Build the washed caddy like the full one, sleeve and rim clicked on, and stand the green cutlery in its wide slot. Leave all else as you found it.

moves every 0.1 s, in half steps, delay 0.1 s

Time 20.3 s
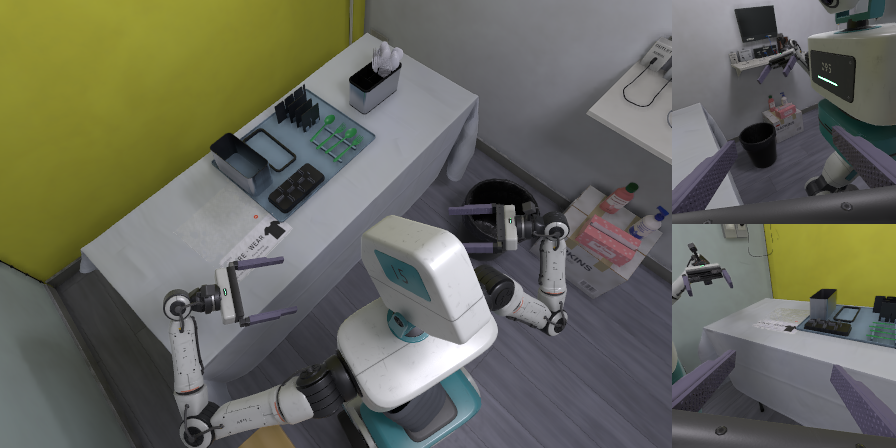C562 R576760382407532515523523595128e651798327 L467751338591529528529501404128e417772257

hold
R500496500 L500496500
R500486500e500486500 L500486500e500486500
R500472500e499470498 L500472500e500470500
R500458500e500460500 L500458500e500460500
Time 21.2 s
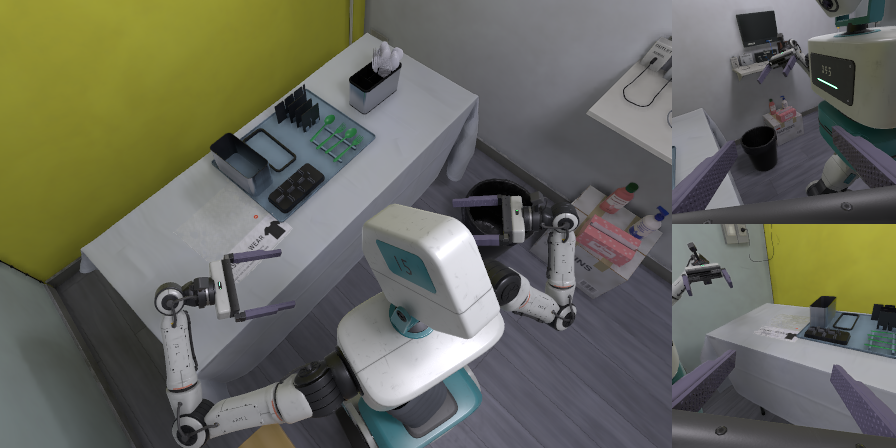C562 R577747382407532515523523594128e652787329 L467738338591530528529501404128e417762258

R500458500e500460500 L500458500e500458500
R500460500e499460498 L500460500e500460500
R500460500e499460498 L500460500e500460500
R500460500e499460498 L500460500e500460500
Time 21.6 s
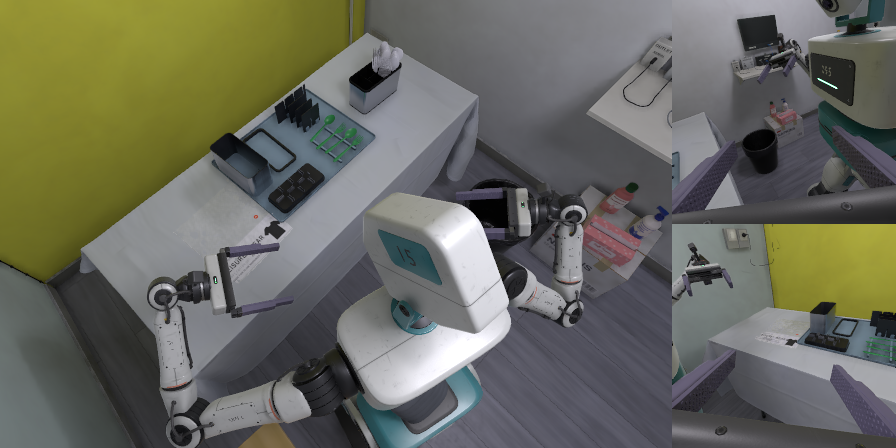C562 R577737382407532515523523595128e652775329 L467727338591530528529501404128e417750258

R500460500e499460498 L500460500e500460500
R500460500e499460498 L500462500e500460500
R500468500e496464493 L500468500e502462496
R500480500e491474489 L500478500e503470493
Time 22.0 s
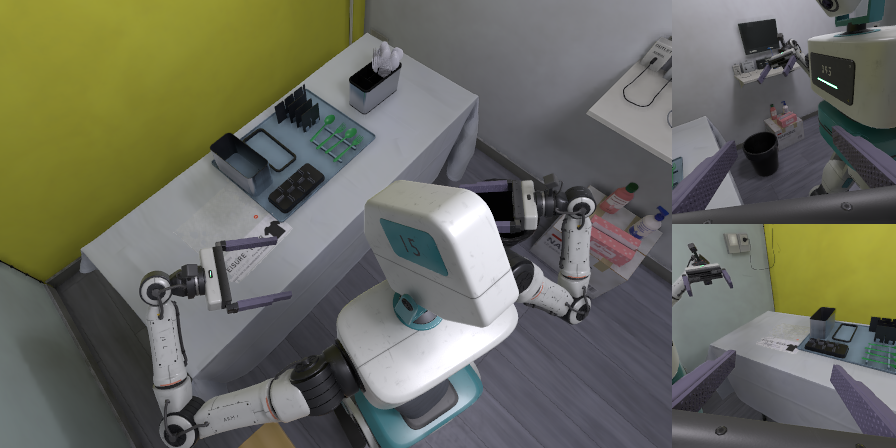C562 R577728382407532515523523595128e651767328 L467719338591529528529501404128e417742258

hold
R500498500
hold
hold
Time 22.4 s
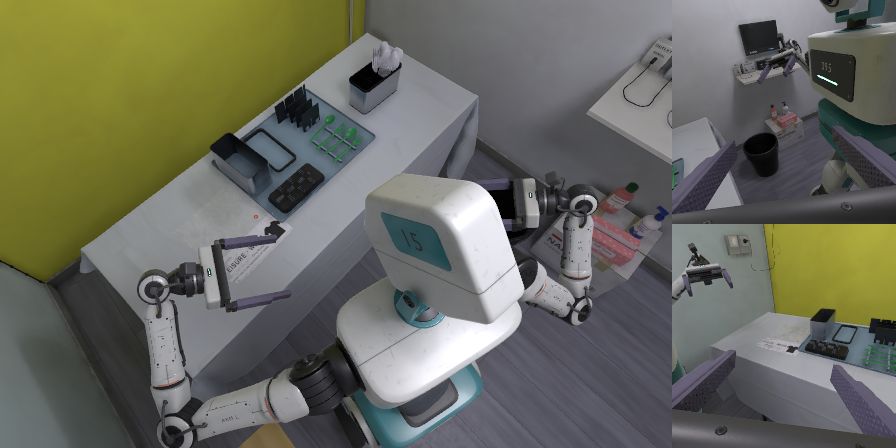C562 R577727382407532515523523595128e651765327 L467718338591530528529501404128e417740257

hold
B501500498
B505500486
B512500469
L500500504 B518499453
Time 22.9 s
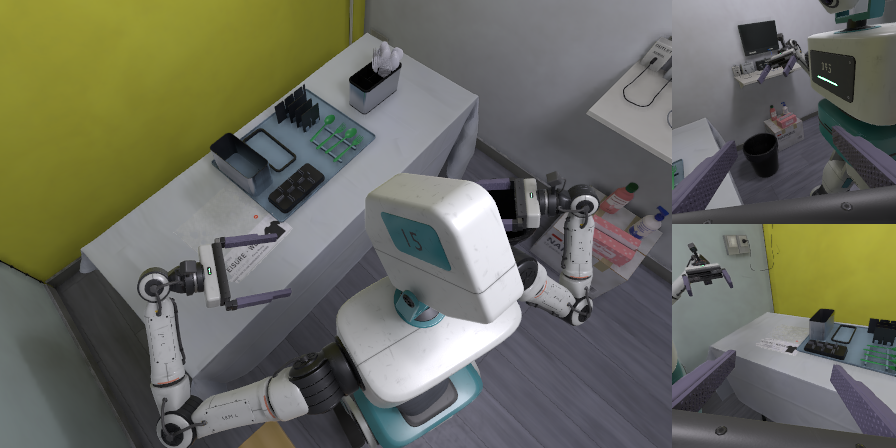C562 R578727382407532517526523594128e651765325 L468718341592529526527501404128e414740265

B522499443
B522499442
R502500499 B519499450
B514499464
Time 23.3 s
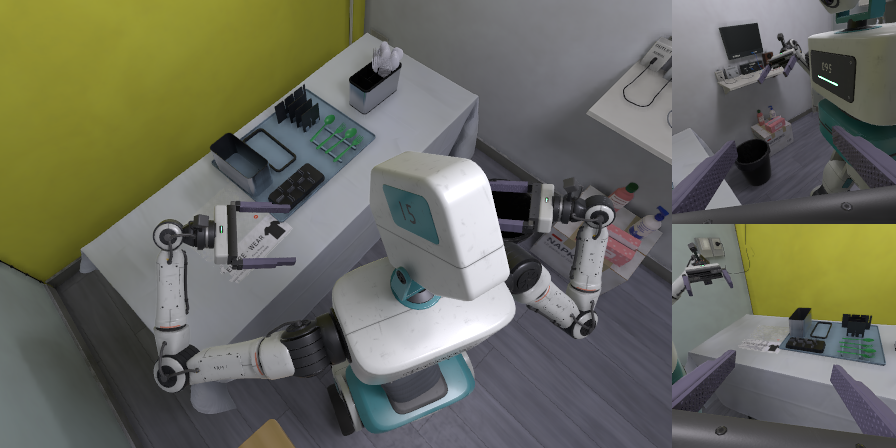C562 R589727384411532533541523588128e651765315 L473718362595529510510501401128e408740296

B507500482
hold
R497498499 L500500496 B499500500
B500500498
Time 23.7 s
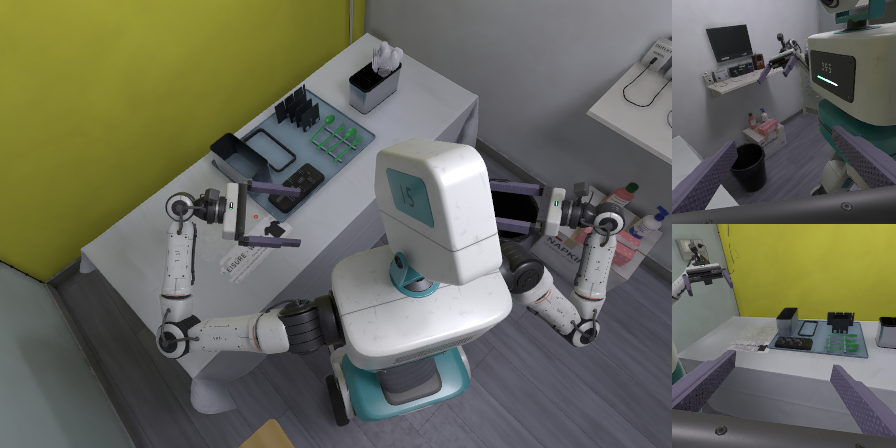C562 R592727384413532537545523586128e651765314 L475718368595529505505501400128e407740302

B502500495
R500500500 B503500492
L498500501 B504500491
B504500490
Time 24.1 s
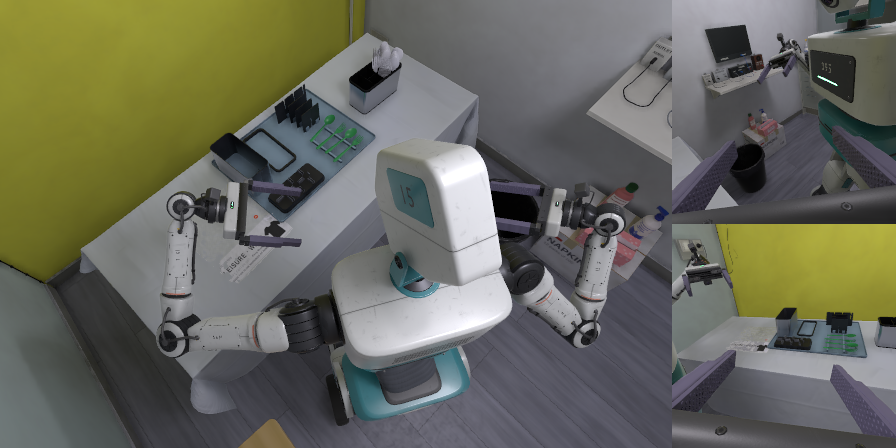C562 R593727384414532538547523585128e651765312 L476718370595529504504501400128e407740306

B504500489
B505500487
B506500486
B506500485
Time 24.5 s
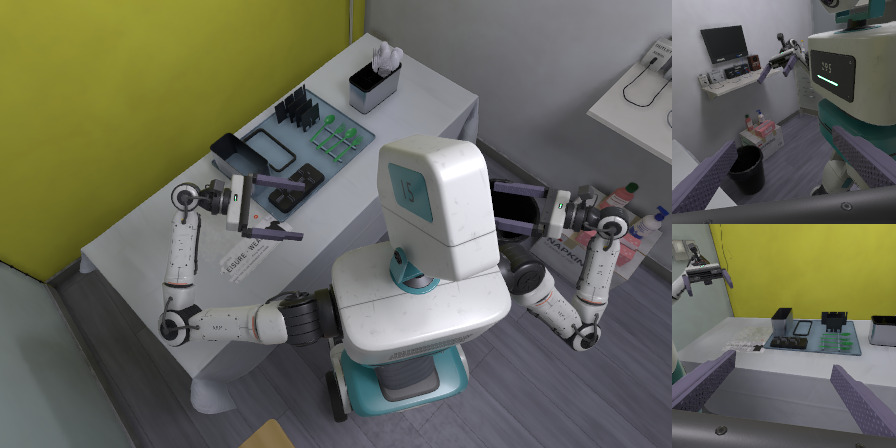C562 R595727384415532541550523584128e650765310 L478718374596529500500501400128e406740313

B506500484
B506500484
B506500483
B506499483
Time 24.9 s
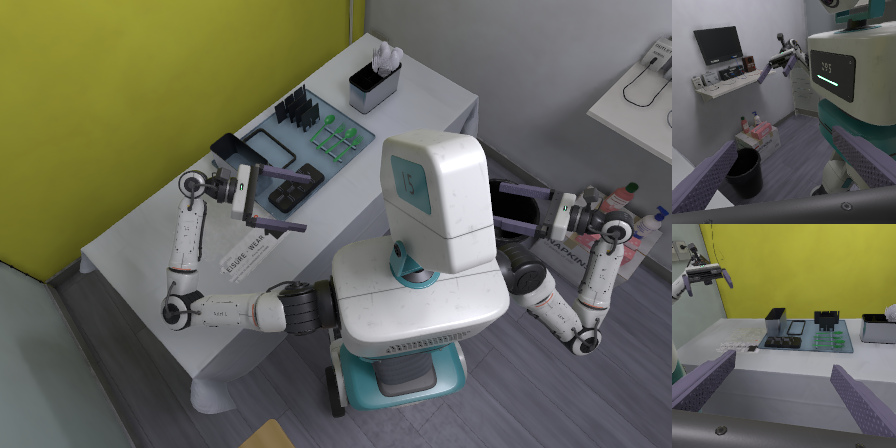C562 R599727384417532546554523581128e650765307 L481718380595529496495501400128e406740322

B507499483
B507500483
B507500482
B506500483
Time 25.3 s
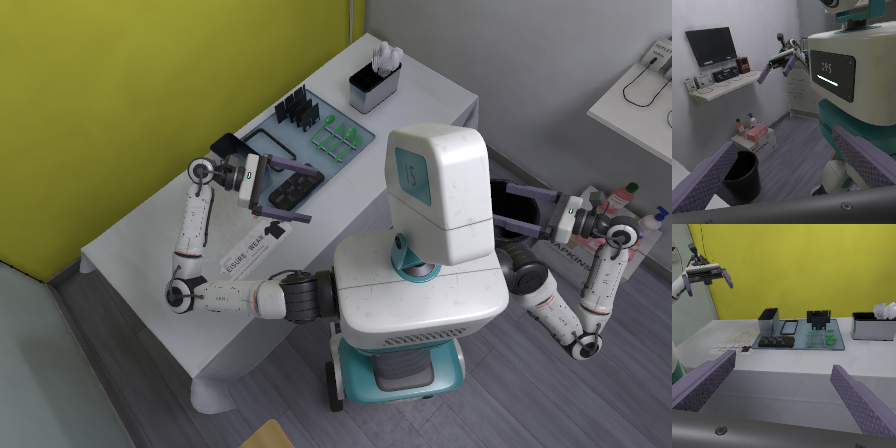C562 R602727384420532550558523578128e649765305 L484718386595529491490501401128e407740332

B506500484
B506500484
B506500485
B505500486
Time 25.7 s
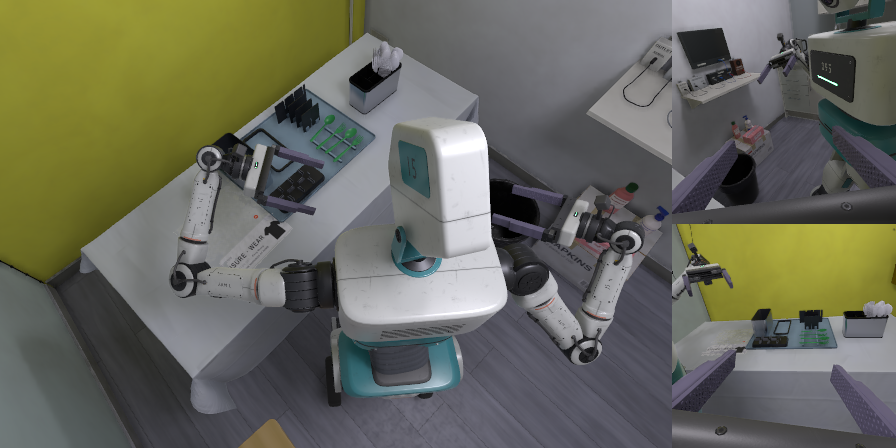C562 R605727383422532554562523575128e648765302 L488718391595529486485501401128e408740342

B505500487
B504500488
B504500489
B504500491
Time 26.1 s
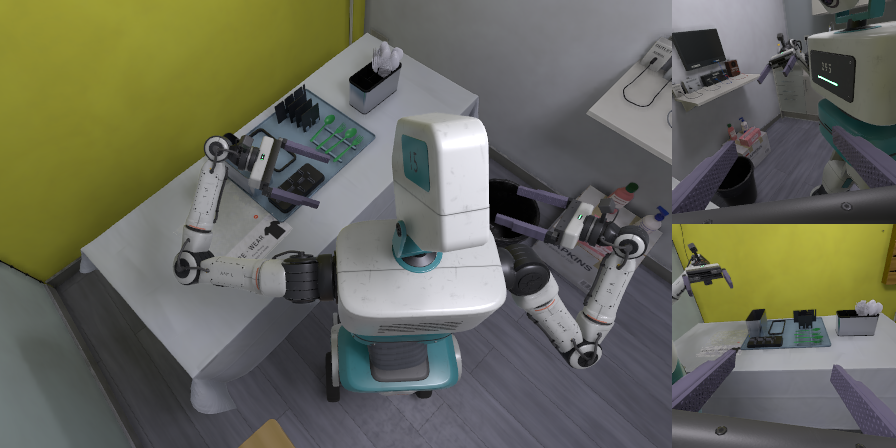C562 R607727383424532557564523573128e648765300 L490718395594529483481501402128e408740347

B503500493
B502500494
B502500495
hold
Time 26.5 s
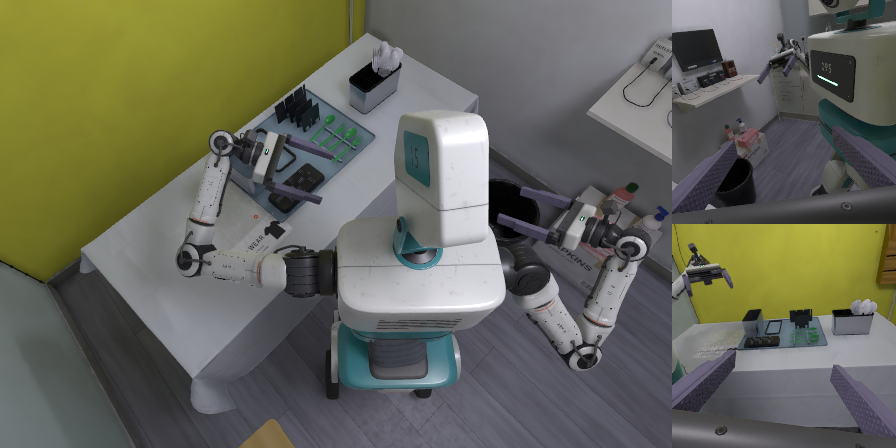C562 R609727382426532558566523571128e647765299 L492718397593529480479501402128e409740352

hold
B500500499
hold
B500500498
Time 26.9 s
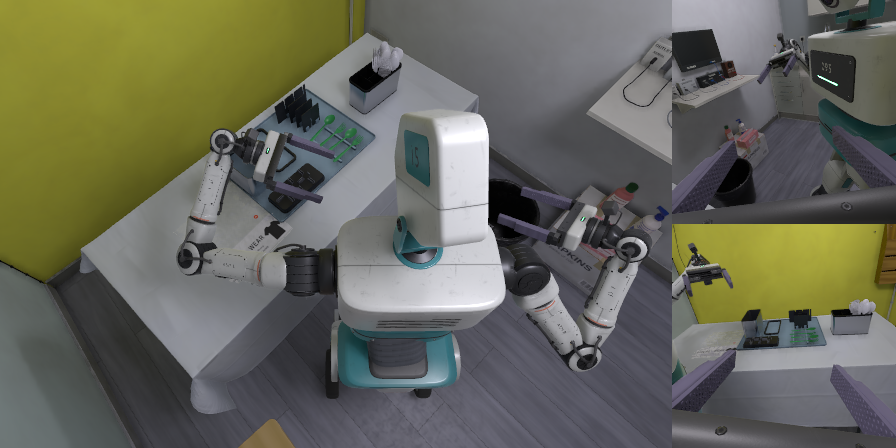C562 R609727382426532559566523571128e647765299 L493718398593529480478501402128e409740353

hold
B501500498
B502500497
B502500496
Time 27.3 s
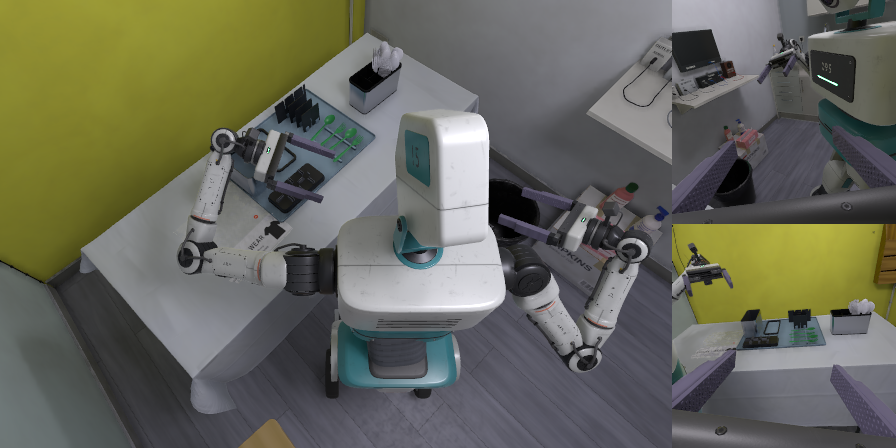C562 R610727382426532559567523571128e647765298 L493718398593529479478501402128e410740354

B502500495
B502500495
B502500495
B502500494
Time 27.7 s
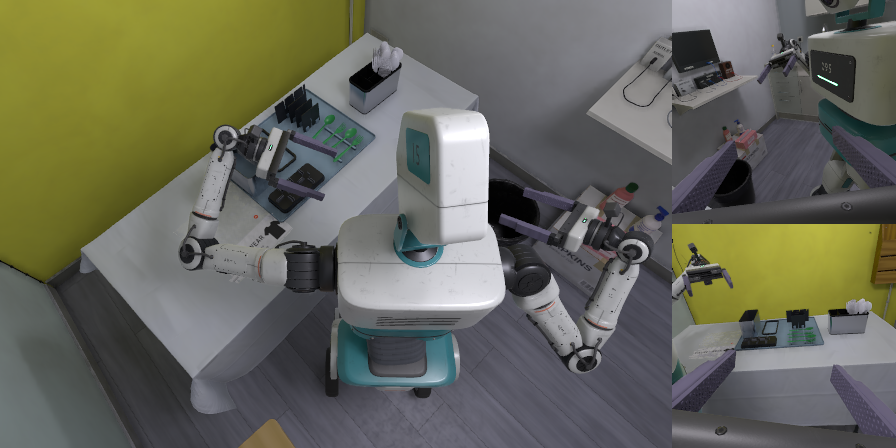C562 R611727382427532560568523570128e647765298 L494718400593529478477501403128e410740356

B502500493
B502500493
B503500493
B503500493
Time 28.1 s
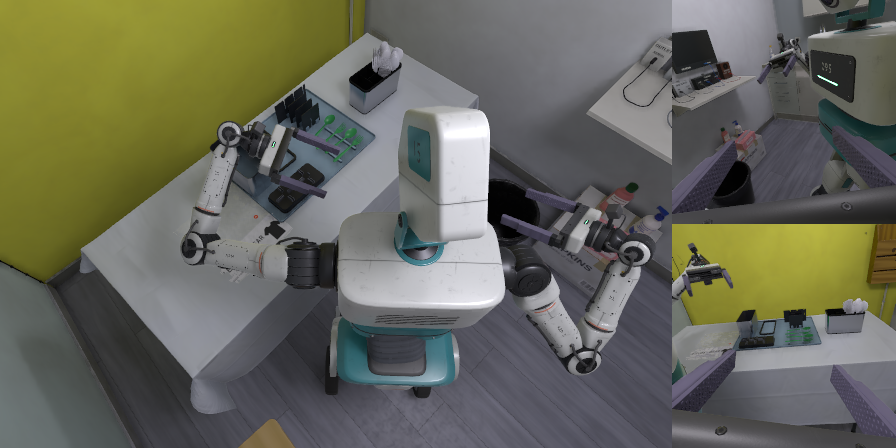C562 R612727381428532562569523568128e646765296 L496718402592530476475501403128e411740360

B503500493
B503500492
B503500492
B503500491
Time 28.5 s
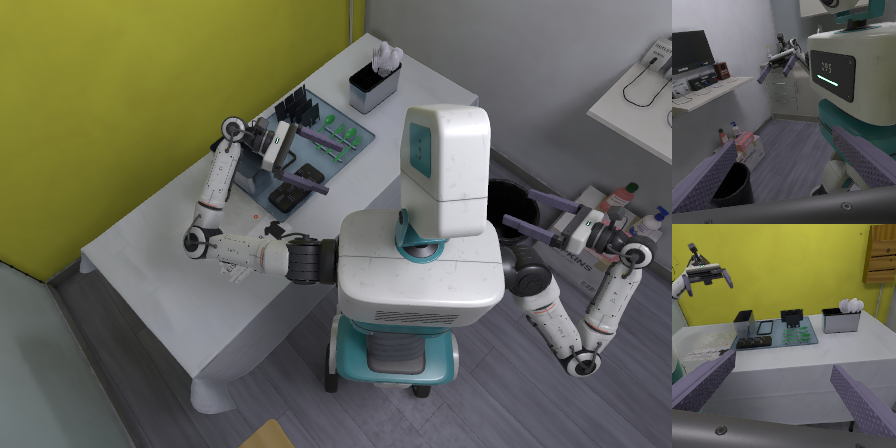C562 R613727381430532563571523567128e646765295 L498718404592529474472501404128e412740365

B503500491
B504500491
B504500492
B503500491
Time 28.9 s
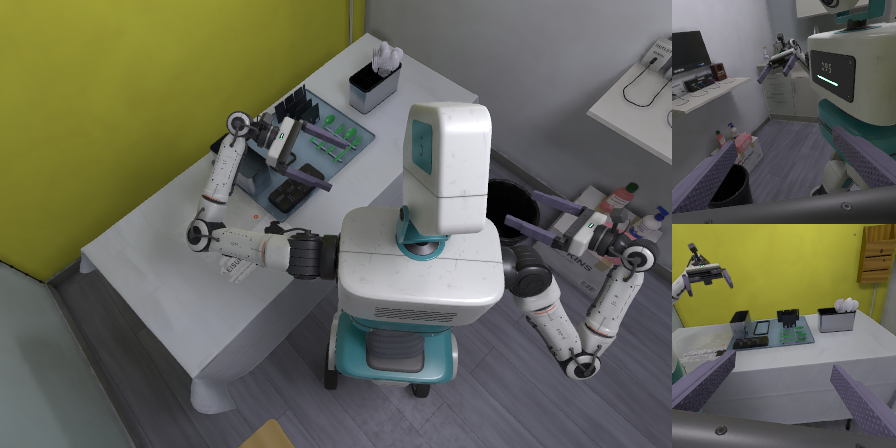C562 R615727381431532565573523565128e645765294 L500718407591529471470501405128e413740370

B503500491
B503500491
B503500491
B503500491
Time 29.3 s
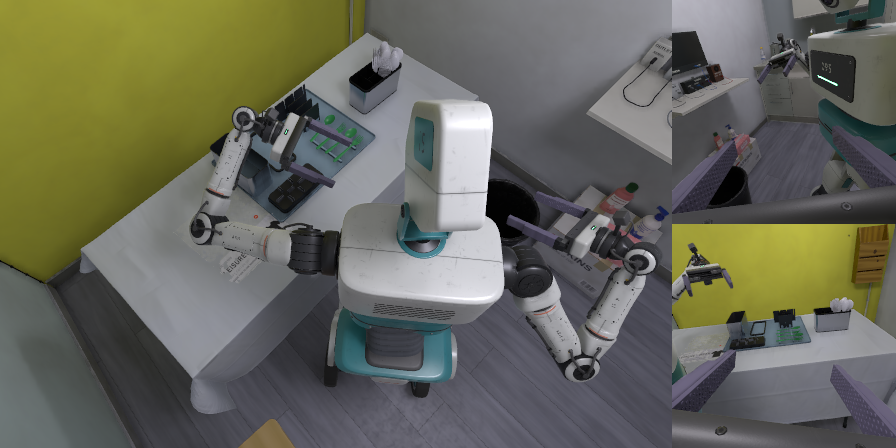C562 R617727380433532567574523563128e644765292 L503718409590529469467501406128e415740374

B504500492
B504500492
B503500492
B503500492
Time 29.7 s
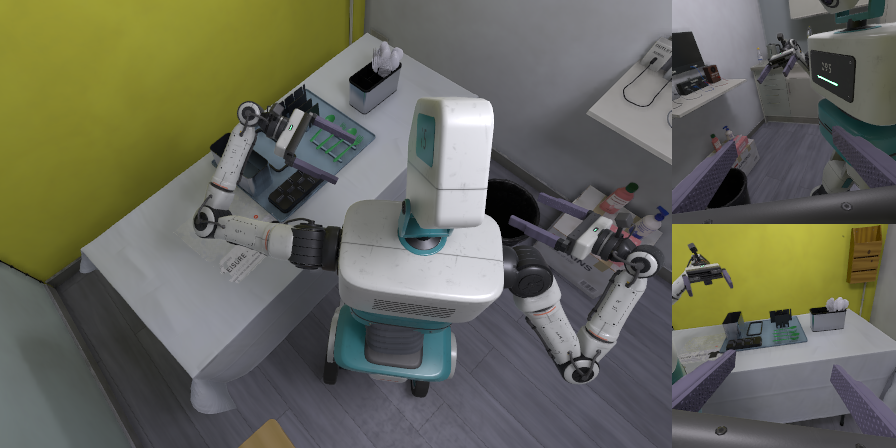C562 R618727380435532569576523561128e644765291 L505718412590529467465501406128e416740379

B503500493
B503500493
B502500493
B502500494
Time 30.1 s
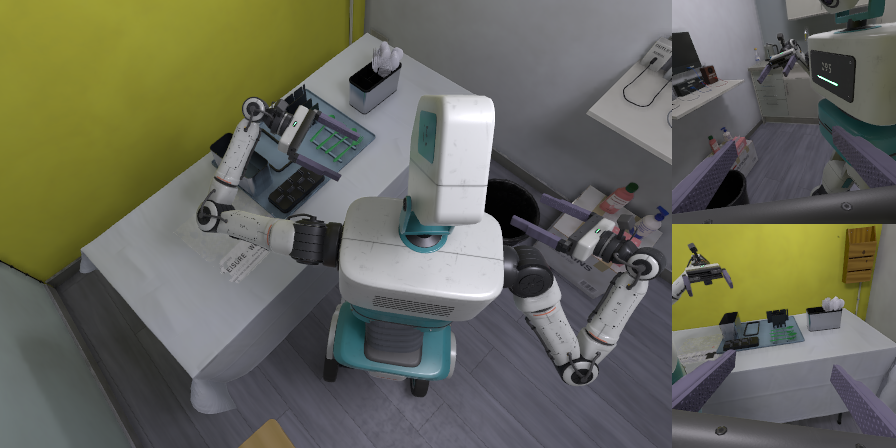C562 R620727379437532570577523559128e643765290 L507718414589529465463501407128e417740383

B502500494
B502500494
B502500495
B502500496
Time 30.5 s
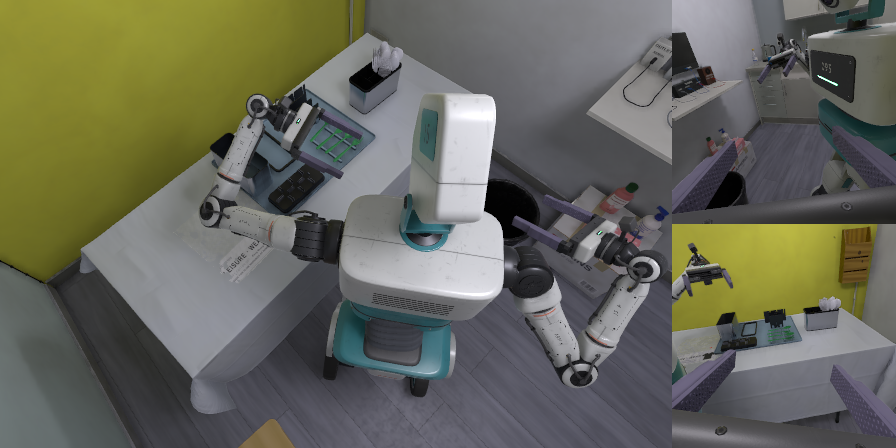C562 R621727378438532571578523558128e642765289 L509718415588529463461501408128e419740386

B502500496
B501500497
B501500498
B501500498
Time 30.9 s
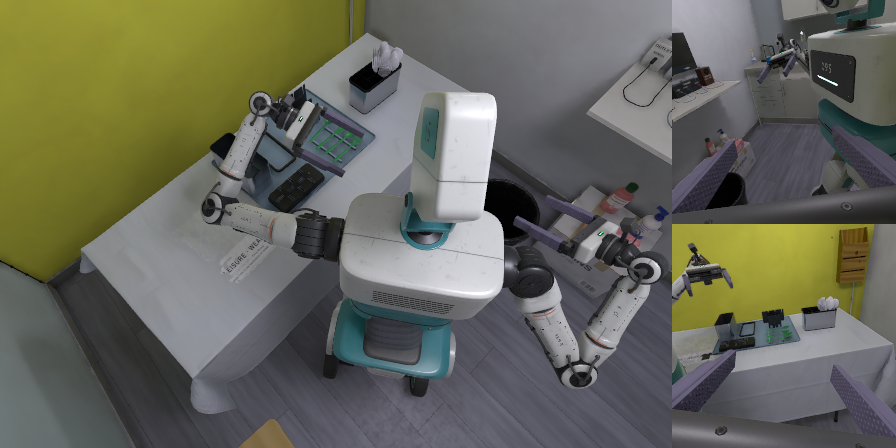C562 R621727378439532572579523557128e642765289 L510718416588529462460501408128e419740388

hold
B500500499
hold
B500500499
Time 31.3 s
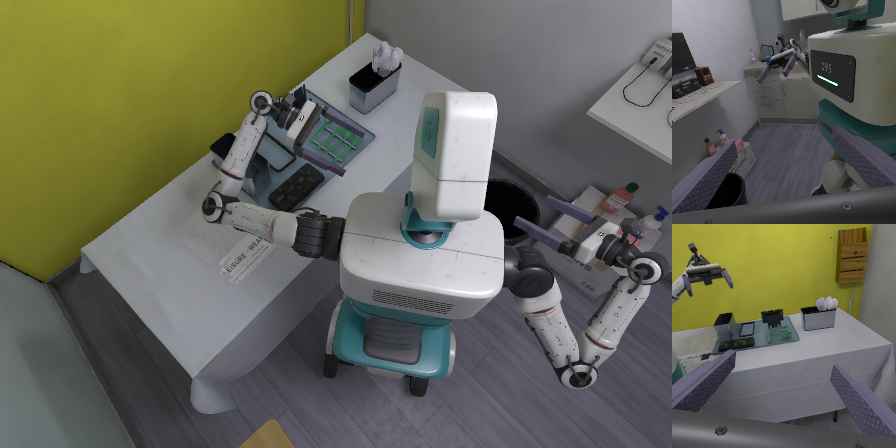C562 R621727378439532572579523557128e642765289 L510718416588529462460501409128e419740388

B501500498
B502500496
B502500494
B502500493
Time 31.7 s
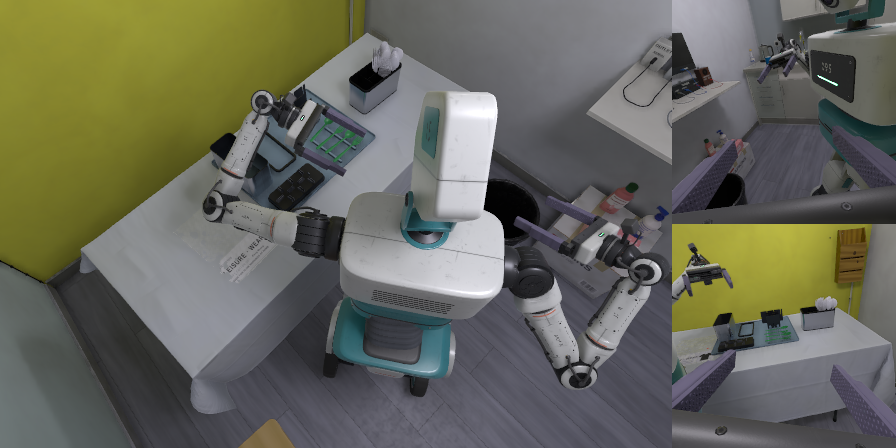C562 R622727378440532573580523556128e642765288 L511718417587529461459501409128e420740390

B503500492
B504500490
B504500489
B505500488
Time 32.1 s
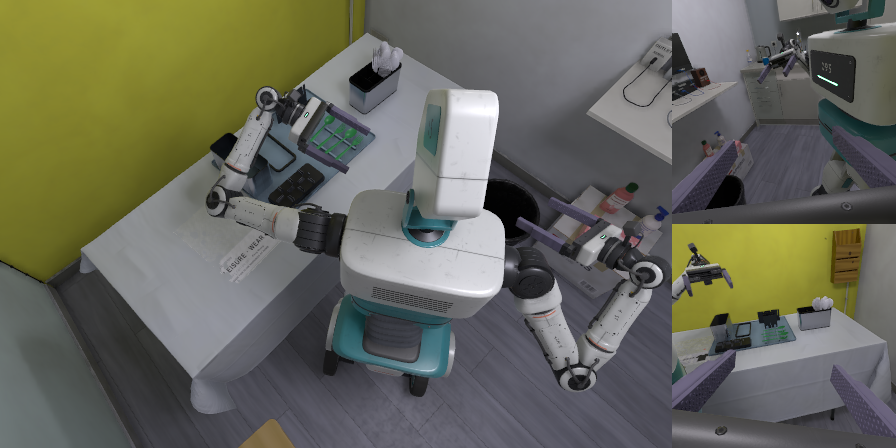C562 R623727377442532574581523554128e641765287 L514718419586529459456501410128e422740395

B505500487
B505500486
B506499485
B506499484
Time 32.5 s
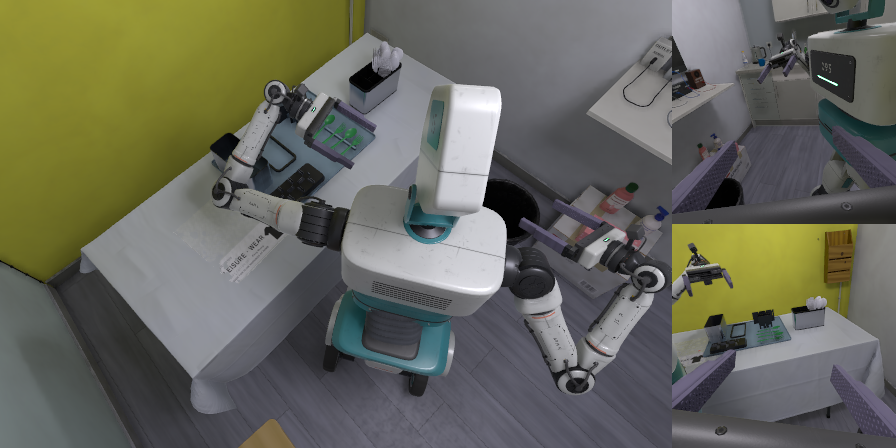C562 R625727376444532576583523551128e640765285 L517718422585529456453501412128e425740400

B506500483
B506500483
B507500483
B507500483
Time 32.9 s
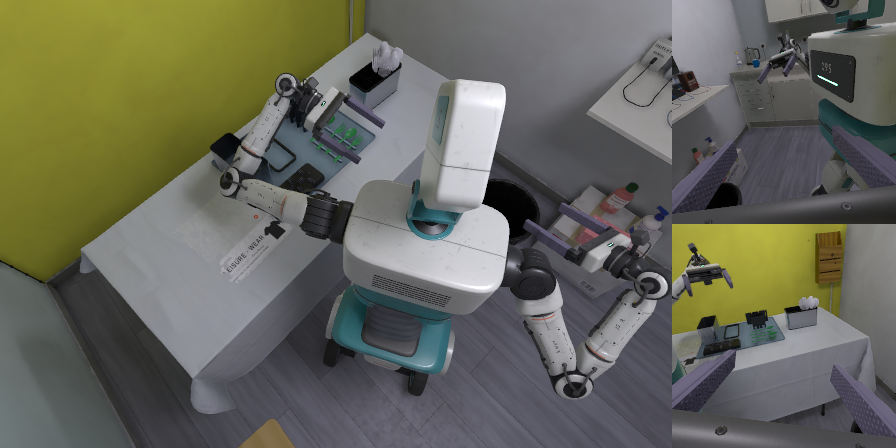C562 R629727374449532579586523546128e638765282 L523718426582529451448501414128e430740411

B507500482
B507500482
B506500483
B506500484
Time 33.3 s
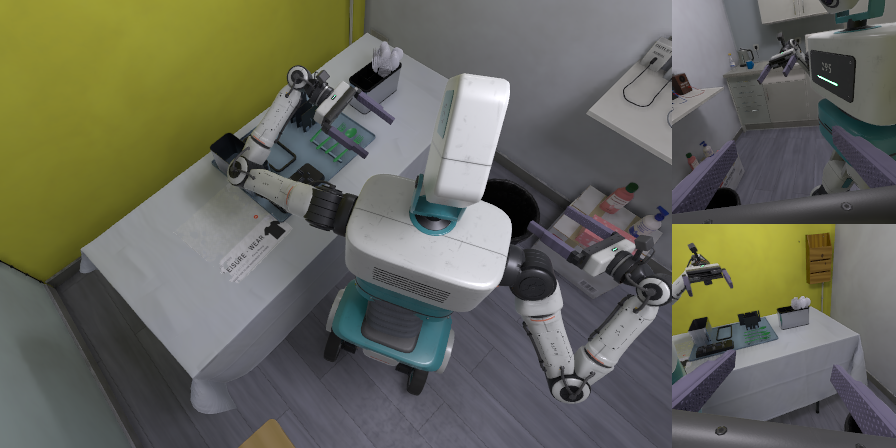C562 R632727372453532582588523541128e636765280 L529718430579529446444501417128e436740420

B506500484
B506500484
B506500485
B505500486
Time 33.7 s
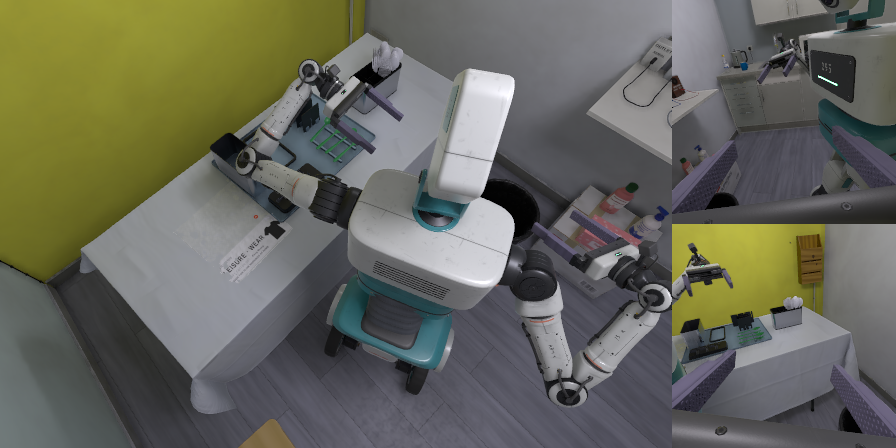C562 R634727370457532584590523537128e634765278 L535718433576529443440501420128e441740427

B505500487
B505500488
B504500490
B503500491
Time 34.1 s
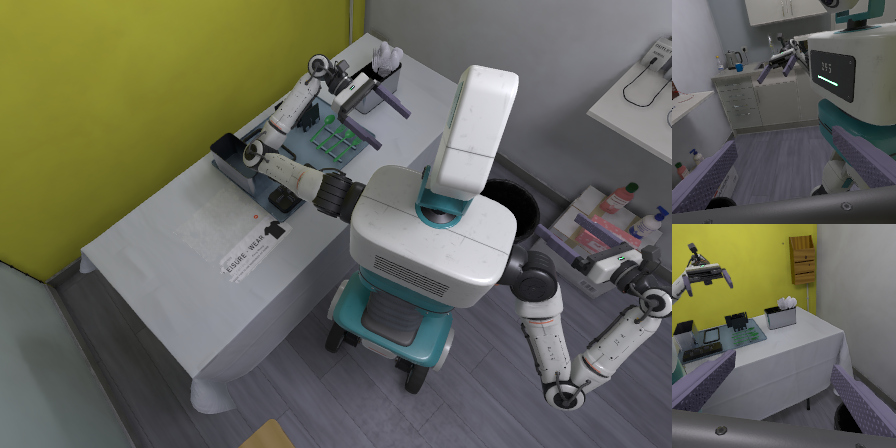C562 R636727369460532586591523533128e632765277 L539718435574529440437501423128e445740433

B503500492
B503500493
B502500495
B501500497
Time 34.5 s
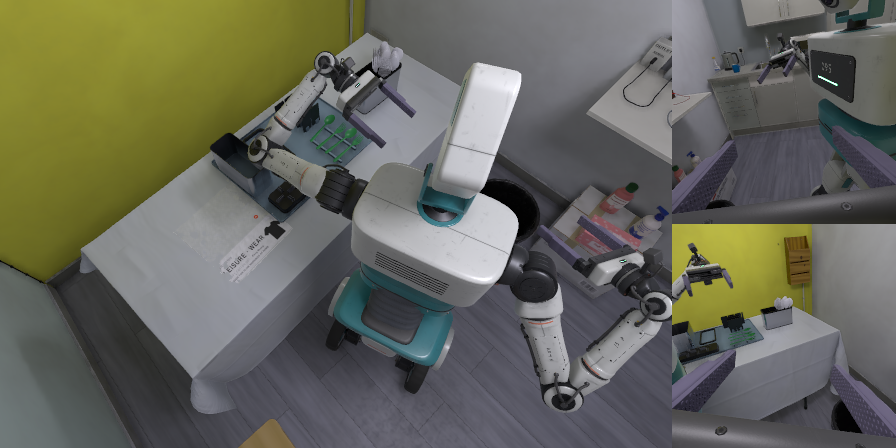C562 R637727368462532587592523531128e631765276 L542718437573529438435501424128e447740436

hold
B502500494
B507500480
B514499464
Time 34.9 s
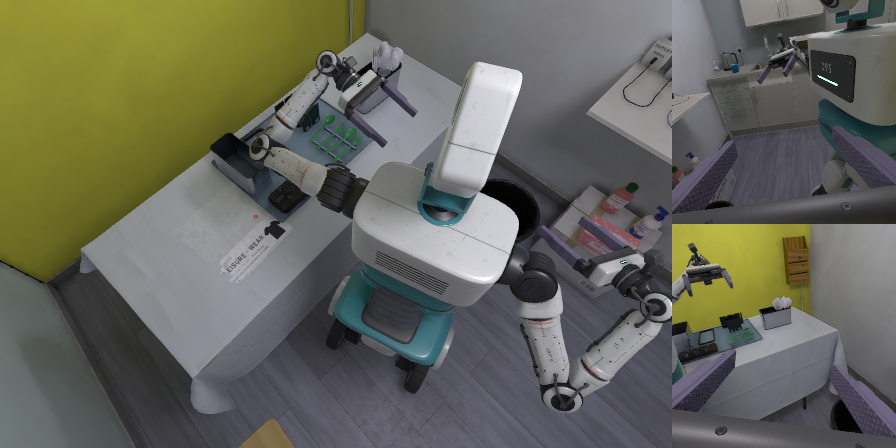C562 R638727367464532587593523530128e630765275 L543718437572529437434501425128e450740440

B517499457
L503500501 B515499461
R499500498 B509500477
hold
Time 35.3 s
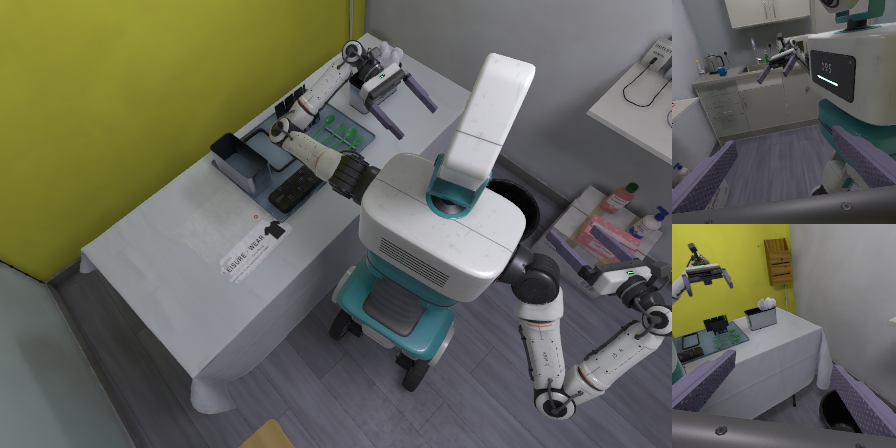C562 R644727362474532591595523519128e625765271 L558718442564529429425501433128e464740455

hold
R498500501
hold
hold
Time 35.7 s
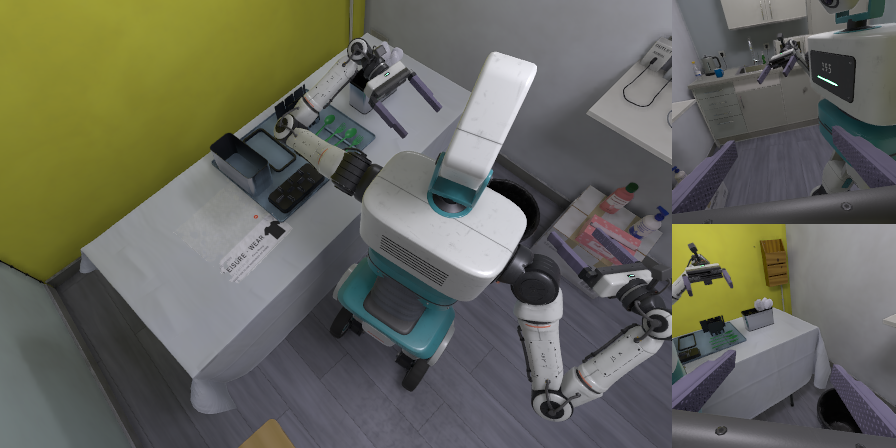C562 R643727361474532591595523519128e625765272 L558718442564529429425501433128e464740454

hold
L482508516499492503460
L464518537500484504460
L446528553500476507460e459510457
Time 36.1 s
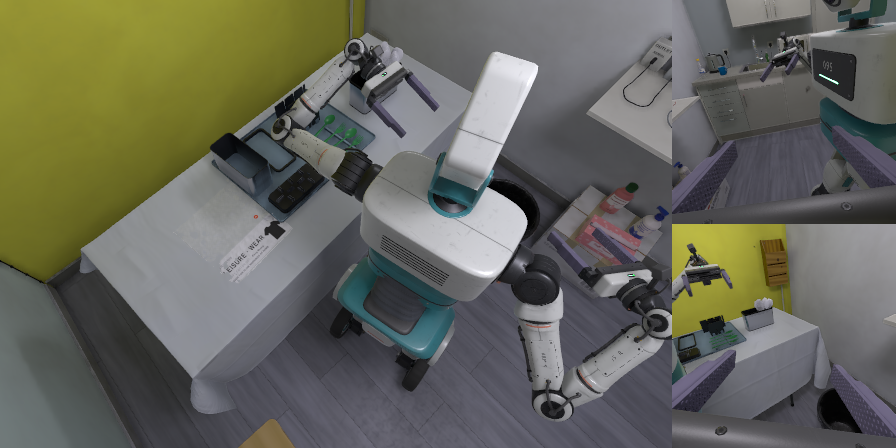C562 R643727361474532591595523519128e625765272 L554720446568530433430500429128e459739451

L434536565499470510500e470532453
L429542571500468512500
L427542572500468512460
L427542572500468512460
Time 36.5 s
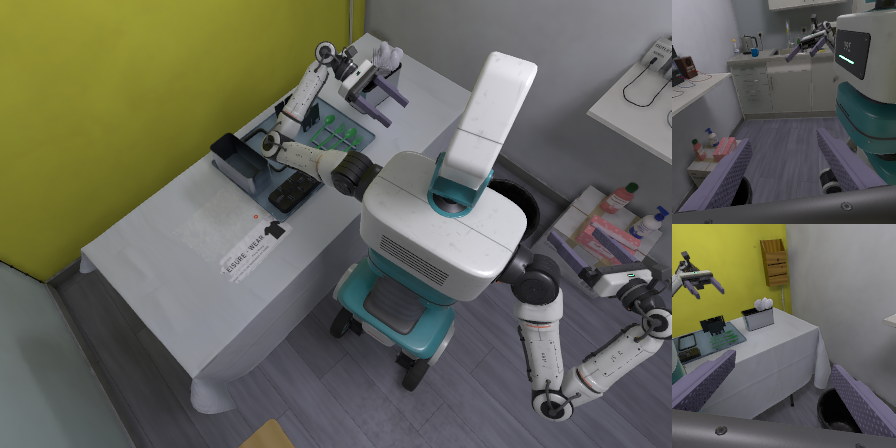C562 R643727361474532591595523519128e625765272 L539728461580535451449495414067e454746441

L427544572499468513460
L427544572499468513475e479502471
L425544573500468512500e468484468
L425544573501468513500e476486473
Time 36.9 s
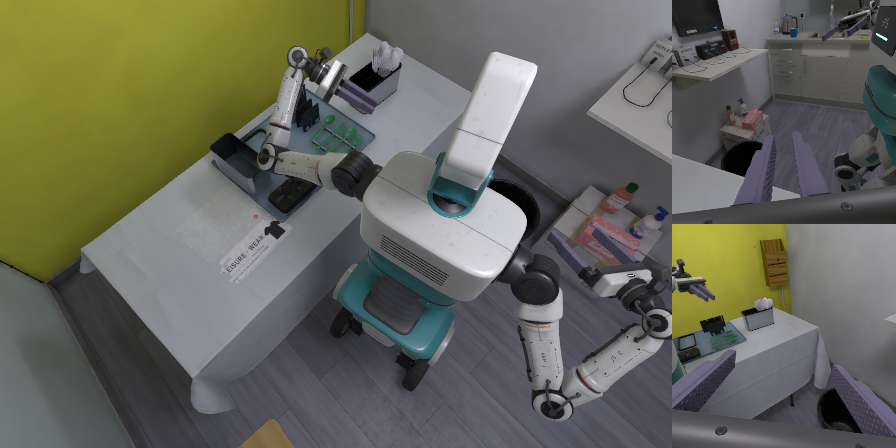C562 R643727361474532591595523519128e625765272 L523737477586542471472491404022e449748434

L425544573501468513500e481488477
L425544573500468512500e480484479
L423544574500466512500e486490485
L423544574500466512500e494496490
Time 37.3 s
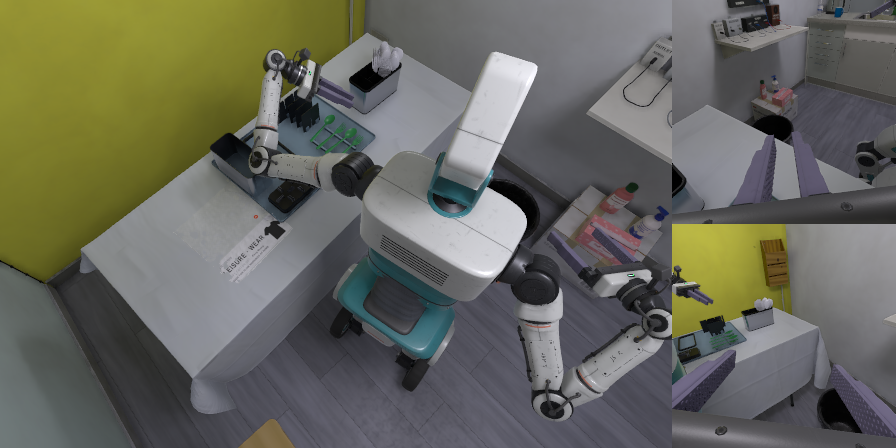C562 R643727361474532591595523519128e625765272 L507747493587549492497490401022e446745430

L422546572500466512500
L422546572500466512500
L422546572500466512500
L423548574500466512500
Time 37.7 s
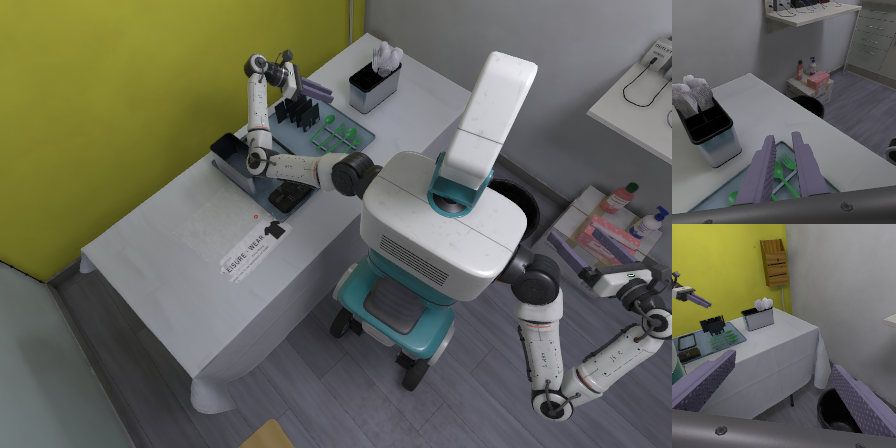C562 R643727361474532591595523519128e625765272 L490757508582556513523491403022e445744429

L422548572500466512500
L421548573500466512500
L420550571500466512500
L421550570500466512500
